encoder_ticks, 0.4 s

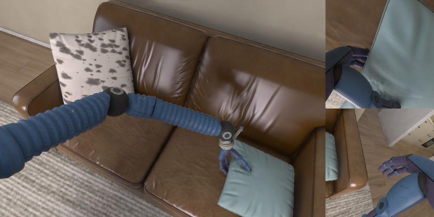R joints 89 41 -73 99 -127 80 -124, 854 -176 568, 0 0 -100, 100 0 0, 116, tips 15 -27 139, 23 111 142, 6 111 142, -11 111 137. L joints 72 35 -80 64 97 -57 140, 929 198 238, 39 -82 -43, 33 -31 89, 88, tips 13 4 143, 23 -100 142, 6 -97 142, -10 -96 137. Torso joints 218. Camera 423 -38 1213, 23 57 -79, 94 -34 3
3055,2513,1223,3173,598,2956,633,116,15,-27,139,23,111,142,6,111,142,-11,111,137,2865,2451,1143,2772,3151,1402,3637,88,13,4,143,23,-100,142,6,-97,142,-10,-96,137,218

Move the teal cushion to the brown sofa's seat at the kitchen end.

3055,2514,1223,3174,597,2957,634,116,15,-27,139,23,111,142,6,111,142,-11,111,137,2864,2460,1140,2781,3147,1396,3639,116,16,40,131,23,-126,133,6,-123,134,-10,-127,128,218
